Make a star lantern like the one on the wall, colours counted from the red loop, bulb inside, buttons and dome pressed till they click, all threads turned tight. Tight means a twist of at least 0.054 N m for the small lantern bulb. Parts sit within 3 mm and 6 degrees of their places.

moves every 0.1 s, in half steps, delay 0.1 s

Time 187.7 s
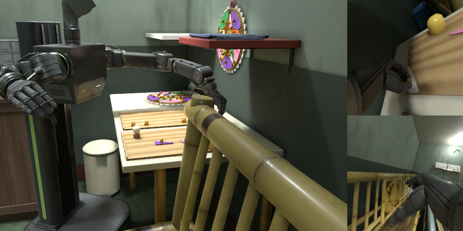C517 R434547400569569480532446422081t513490603i518589604m503590605r489590602l476588586e331555457 L545596568501600500435501576005t513469604i520449605m506454605r492466552l482467547e483545644

L410496666499536502500e407492645
L408498667499536502500e395492635
L409498667499536502500
L409498667501536503500
L409498667501536503500
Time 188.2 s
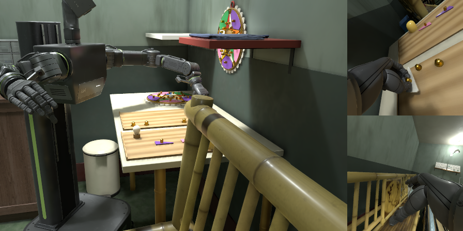C517 R434547400569569480532445422081t513490603i518589604m503590605r489590602l476588586e331555457 L529596597501600500453501588005t513469604i520449605m506454605r492466552l482467547e468544666

L408498665501536503500
L408498665499536502500
L408498665499536502500
L409498667499538502500
L409498667501538503500
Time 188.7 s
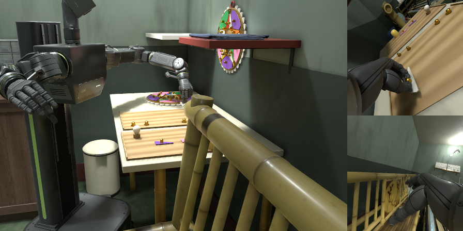C517 R434547400569569480532445423081t513490603i518589604m503590605r489590602l476588586e331555457 L510596632501600500477500597005t513469604i520449605m506454605r492466552l482467547e440539684

L409498667501536503500
L409500667499536502500e419486520
L410500666500536500500e428486513
L409500663500536500500e447472507
L416500649501532503500e473440499
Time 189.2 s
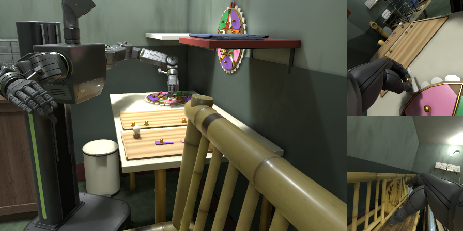C517 R434547401569569480532445423081t513490603i518589604m503590605r489590602l476588586e331555457 L494596662501600499499501600005t513469604i520449605m506454605r492466552l482467547e427536688

L426498631501528503500e506412489
L443496607502524501500e528402480
L461496582502520501500e540420478
L475500553e536446481
L488508530502508501500
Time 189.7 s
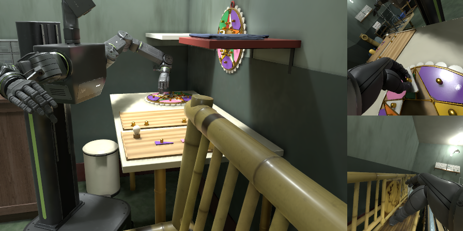C517 R434547401569569480532445423081t513490603i518589604m503590605r489590602l476588586e331555457 L481596686500600499517501599005t513469604i520449605m506454605r492466552l482467547e427519685

L493516513
L496516505
L497514501
L500510500
L500506500
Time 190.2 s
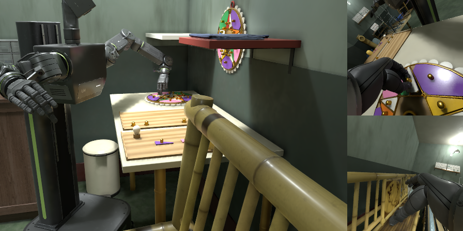C517 R434547401569569480532445423081t513490603i518589604m503590605r489590602l476588586e331555457 L480599687500600500519500598005t513469604i520449605m506454605r492466552l482467547e429519685

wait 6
L499500497
hold
hold
hold
L503506499500494500500
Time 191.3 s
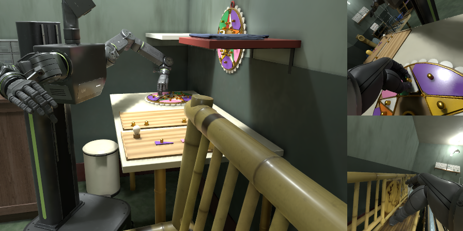C517 R434547401569569480532445423081t513490603i518589604m503590605r489590602l476588586e331555457 L480600687500600500519500598005t513469604i520449605m506454605r492466552l482467547e429519685

L506514502500490500500
L506522502500488500500
L504524501
L502520501
L500514500
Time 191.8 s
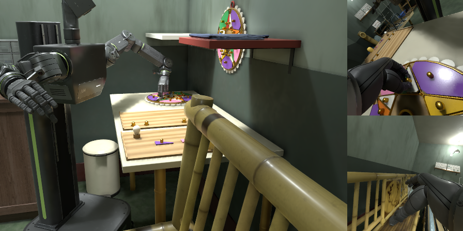C517 R434547401569569480532445423081t513490603i518589604m503590605r489590602l476588586e331555457 L481603687499600500513500599005t513469604i520449605m506454605r492466552l482467547e430522685

L500508500
hold
L498502499
hold
hold
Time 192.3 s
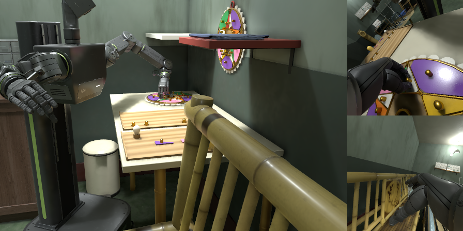C517 R434547401569569480532445423081t513490603i518589604m503590605r489590602l476588586e331555457 L481604687500600500513500599005t513469604i520449605m506454605r492466552l482467547e431522685

hold
L500498500t501498500i500502500
Lt500499500i500499500
Lt500501500m500499500
L498498499t500502500i500498500m500498500
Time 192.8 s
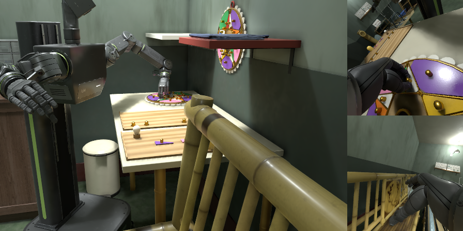C517 R434547401569569480532445423081t513490603i518589604m503590605r489590602l476588586e331555457 L481604687500600500513500599006t513470605i520448605m506454605r492466552l482467547e431522685

Lt500503500i500498500m500497500
L498496499t500503500i500497500m500496500
L498488499t500508500i500492500m500488500r500500501l500500501
L499474496t500513500i500487500m500484500r500500502
L496450475500504500500t500517500i500483500m500482500
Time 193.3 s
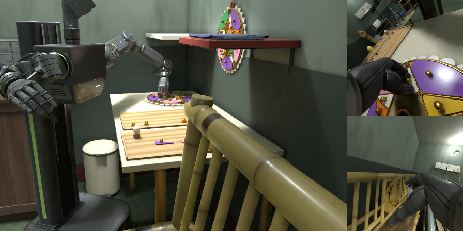C517 R434547401569569480532445423081t513490603i518589604m503590605r489590602l476588586e331555457 L481603687500600500513500599020t513476605i520442605m506446605r492466552l482467547e430522685

L494430449500510500500t500515500i500486500m499485500r500500502l500500501
L489428409500518500500i500493500r500500502l500500501e473438486
L485438374500524500500i500499500l500500501
L480458347500530500500l500500501
L478476333498532499500
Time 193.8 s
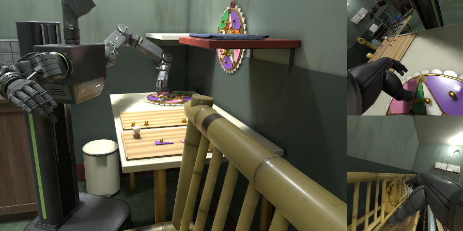C517 R434547401569569480532445423081t513490603i518589604m503590605r489590602l476588586e331555457 L479591669500600501524499597053t513493605i520428605m505428605r492466555l482467549e425511683

L477490329498534499500l500500501e510492495
L478496327497534501500e529506497
L476500326497534501500
L476500326497534501500
L476500326496536499500
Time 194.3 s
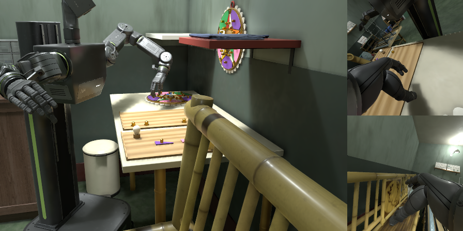C517 R434547400569569480532445422081t513490603i518589604m503590605r489590602l476588586e331554457 L475590636499600502546499589053t513493605i520428605m505428605r492466555l482467550e430513683

L477500329496536501500
L480500351496530499500
L484498376496522499500e574698483
L488498394496516499500e571658466
L488498388496518499500e590612443
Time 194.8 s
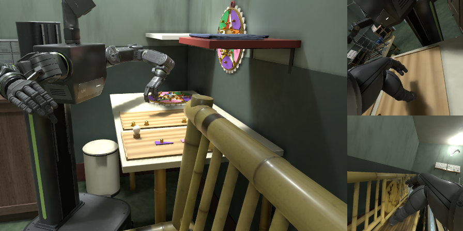C517 R434547401569569480532445422081t513490603i518589604m503590605r489590602l476588586e331554457 L472590607499600500563500578053t513493605i520428605m505428605r492466555l482467550e445544682

L485498368499526497500e615578420
L482498345499532497500e638554392
L480496334501534498500e646528369
L477496329500534500500e642502349
L477496329498534499500e630470340
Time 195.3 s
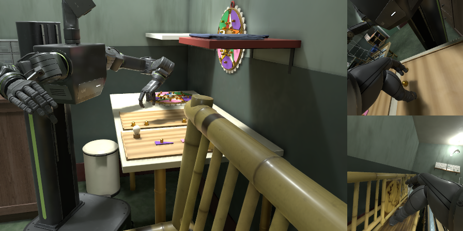C517 R434547400569569480532445422081t513490603i518589604m503590605r489590602l476588586e331554457 L469590578499600500577500564053t513493605i520428605m505428605r492466555l482467550e471556661

L476498328498534499500e615448330
L476498328498534499500e597430316
L477500331499534497500e573434309
L477500335499532497500e548444314
Re503506499 L480504351496528499500e524456328
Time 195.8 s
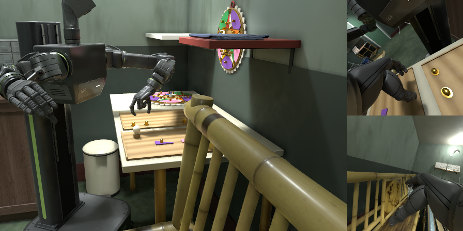C517 R434547400569569480532446422081t513490603i518589604m503590605r489590602l476588586e331554457 L465590544500600502590500544053t513493605i520428605m505428605r492466555l482467550e490545625

L483510380496522499500e509476359
L487516415496516501500e500492403
L492516451e497508442
L496512475496504501500
L499508491
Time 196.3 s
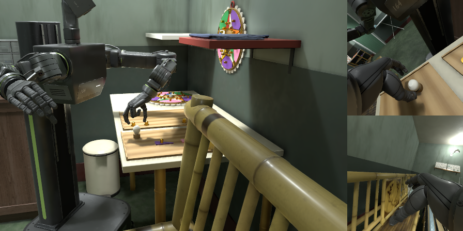C517 R434547400569569480532446422081t513490603i518589604m503590605r489590602l476588586e331555457 L462593527500600501594500533053t513493605i520428605m505428605r492466555l482467550e490543605

hold
L499502502
hold
hold
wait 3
L499500504
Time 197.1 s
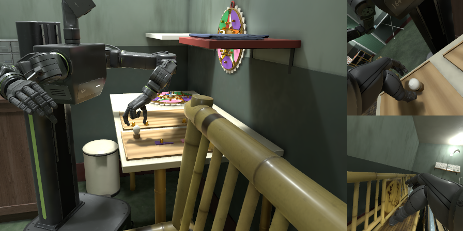C517 R434547400569569480532446422081t513490603i518589604m503590605r489590602l476588586e331555457 L462593527500600500594500533053t513493605i520428605m505428605r492466555l482467550e490543605

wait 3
L497508503t500499500i500502500m500502501
L497518503t500496500i500505500m500505501
L497528503m500505500
L499534504t500496500i500505500m500505500
L499530502t500496500i500505500m500505500
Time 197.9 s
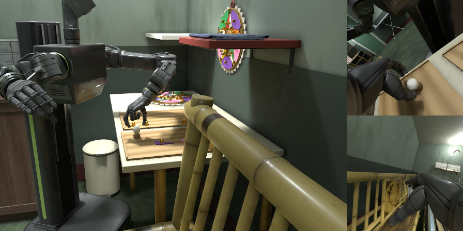C517 R434547400569569480532446422081t513490603i518589604m503590605r489590602l476588586e331555457 L462596527500600500594500533046t513490605i520432605m505432605r492466555l482467550e490546605

L499524502t500496500i500505500m500505500
L499514502t500496500i500505500m500506500
Lt500496500i500506500m500506500
Lt500495500i500506500m500505500
L499498502t500495500i500506500m500506500
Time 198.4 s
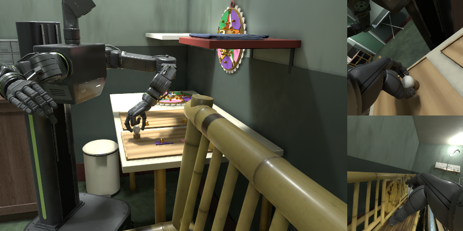C517 R434547400569569480532446422081t513490603i518589604m503590605r489590602l476588586e331555457 L462600527500600500594500533033t513485605i520439606m505440606r492466555l482467550e490547605

L499488502t500495500i500506500m500506500
L499474502t500499500i500502500m500506500
L497454501t500495499i500502499m500502499e503470499
L499438502t500489498i499504499m500503498r500500498l501500499
L498442506t501485496i499506498m500504497l501500498
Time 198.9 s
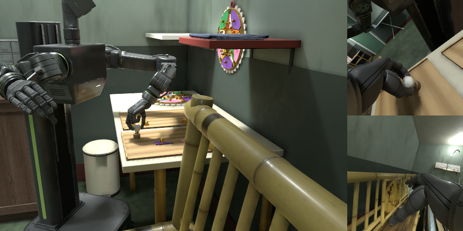C517 R434547400569569480532446422081t513490603i518589604m503590605r489590602l476588586e331555457 L462597527500600500594500533026t513483605i520444606m505445606r492466555l482467550e490546606

L499456515500496500500t501486497r500500497
L505474540500482500500t501486497i499508498m500507498l501500498
L513486572500468500500t501487497r500500498l500500498
L522494612500450500500r500500498l500500498e490484649
L526498643500436500500e470480687
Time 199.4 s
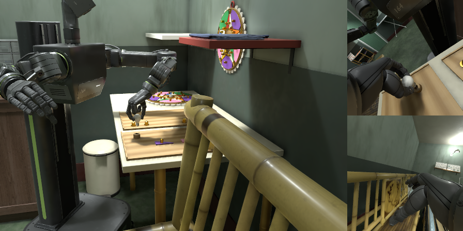C517 R434548400569569480532446422081t513490603i518589604m503590605r489590602l476588586e331555457 L463589532500600500592500540024t513481604i520445605m505444606r492466552l483467547e491541612

L528498660500428500500r500500498l500500498
L530498669501424503500
L528500673501422503500m500507497r500500498l500499498
L529500676501420503500
L529500676502420501500
